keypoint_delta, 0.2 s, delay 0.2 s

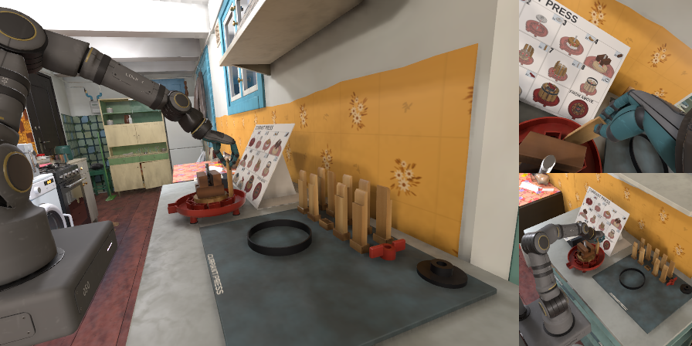R -107 116 756, 3 96 28, 100 -6 8, 3, tips 13 32 104, 17 48 105, 4 47 105. Base. Camera 282, -2 20 98, 100 8 0

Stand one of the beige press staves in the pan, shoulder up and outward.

R493496520513507471504507470t500510496i500493498m500496499 B500500500
